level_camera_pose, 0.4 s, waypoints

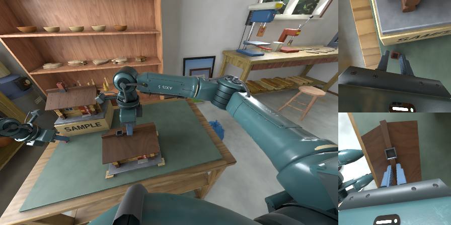R -155 340 296, -17 98 -6, -24 1 97, 12. L -526 457 342, 7 89 46, 99 0 -15, 29. Base. Camera 498, 0 64 76, 100 0 0
R461585324483598494476501597012 L368614336507589546599500485029 B500500500

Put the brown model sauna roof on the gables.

R461585324483598494476501597027 L368614336507588547599501484012
